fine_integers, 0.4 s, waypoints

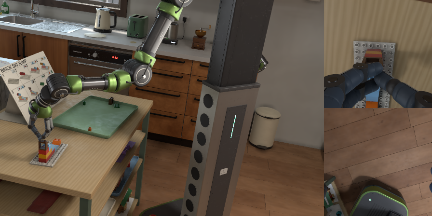R 307 -569 99, 4 -6 -100, -83 -56 0, 126, tips 0 -75 146, 12 74 147, -12 74 147. L 106 776 123, 0 0 -100, 65 76 0, 0, tips 0 4 144, 12 -3 146, -12 -5 145. Base. Camera -1173 1130 814, 75 -54 -38, -54 -83 12
30704,-56906,9900,27389,-14616,982,12610,0,-7485,14559,1151,7363,14674,-1152,7363,14674,10629,77587,12292,-10878,-29468,-22,0,0,425,14370,1152,-309,14579,-1152,-451,14504,0,0,0

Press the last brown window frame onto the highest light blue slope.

30701,-56959,9864,27400,-14622,983,12610,0,-7483,14560,1151,7360,14675,-1152,7360,14675,10564,77517,12501,-10877,-29472,-7,0,0,462,14462,1152,-209,14579,-1151,-491,14491,2,2,1
